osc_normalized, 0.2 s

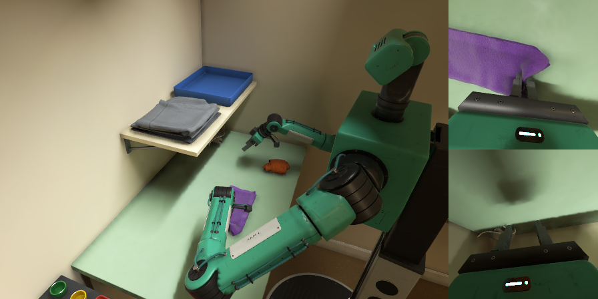R 621 -311 113, 61 11 -79, -17 99 1, 50. L 475 119 18, 5 -26 -96, -19 95 -26, 8. Base. Camera 63 836 953, 43 -71 -56, -85 -53 2

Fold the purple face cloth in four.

[0.002, 0.001, -0.001, 0.000, 0.000, 0.000, 0.09, -0.002, -0.008, 0.069, -0.013, -0.015, 0.002, 0.91, 0.000, 0.000, 0.000]
